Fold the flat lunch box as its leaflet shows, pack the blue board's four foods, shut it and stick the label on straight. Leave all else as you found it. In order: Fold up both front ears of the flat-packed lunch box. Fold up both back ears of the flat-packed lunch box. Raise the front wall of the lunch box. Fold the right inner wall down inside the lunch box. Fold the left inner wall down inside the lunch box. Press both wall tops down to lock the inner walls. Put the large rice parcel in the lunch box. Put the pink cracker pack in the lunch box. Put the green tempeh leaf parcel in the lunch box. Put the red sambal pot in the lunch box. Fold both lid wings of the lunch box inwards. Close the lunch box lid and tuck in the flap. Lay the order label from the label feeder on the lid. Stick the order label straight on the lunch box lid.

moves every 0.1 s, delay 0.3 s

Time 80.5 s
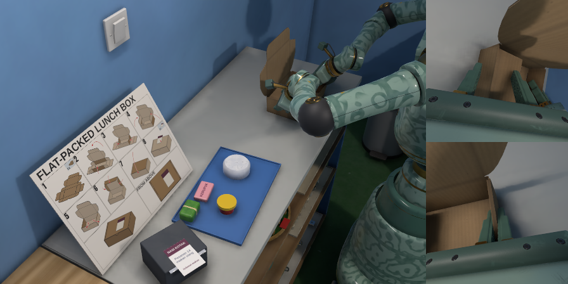C539 R582735619437569537551500586005e661685656 L557726581481571568543444571053e563665475

L501502500493498509500
L501504499488496517491
L501506499486495521500
R500500500500500500500 L501507500487495521490
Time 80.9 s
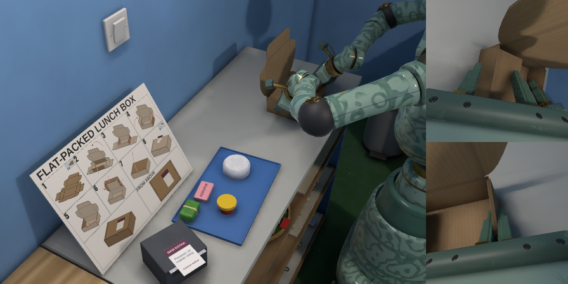C539 R582735619437569537551500586005e661685656 L557726581480571567543445571042e563665475

L501508500486497520491
L502508502486499519506
L502510502485499518500e502509534
L501511501484500517500e504509535
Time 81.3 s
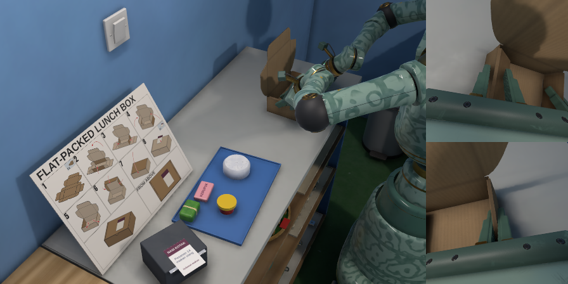C539 R582735619437569537551500586005e661685656 L556727581456573552549471582024e563668484

L500510500486500512500e504507526
L500508497490500507490
L499505497497500502500
L501503498503500497490
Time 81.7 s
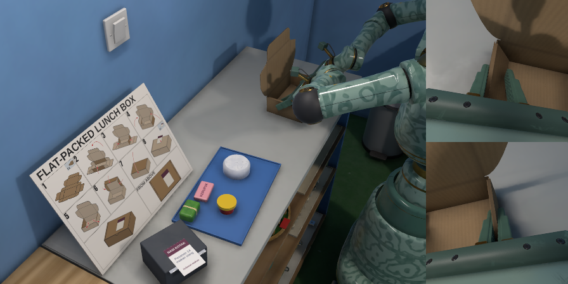C539 R582735619437569537551500586005e660685656 L557732581436568534552506585030e564673500

L501502498505500496490
L501502499506500496493
L501501499505500496494
L501501499504500496500
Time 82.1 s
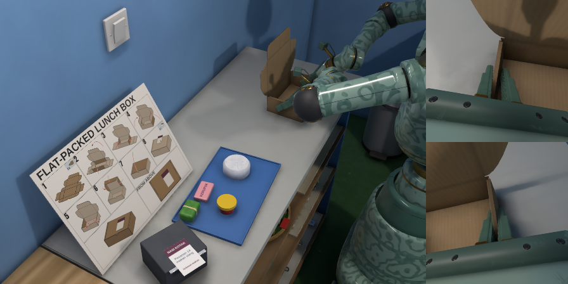C539 R582735620437569537551500586005e661685656 L556732580434568533551509585012e564673499

hold
hold
L502501500500500499490
L502501500500500499500
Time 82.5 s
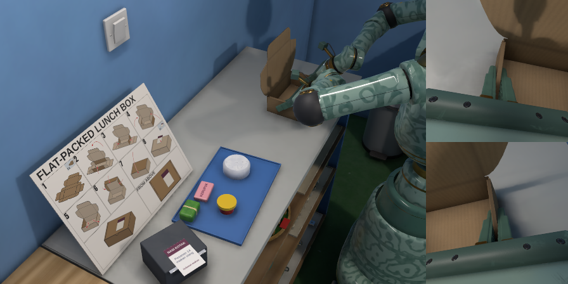C539 R582735619437569537551500586005e661685656 L556732579437568538552500586006e564673495

hold
hold
R501501503504500498514 L499501497496500502513
R503502507508500495500 L497501494492500504500
R503504507 L496502494
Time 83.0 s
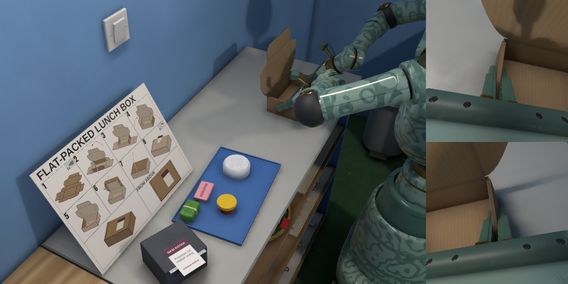C539 R582735619437569537551500586005e661685656 L556732579437568537551501586006e564673495

R502506504 L498505497e500498502
R501509502 L498508498499500500500
R501510502501500500500 L498509498
R501510502 L498507498
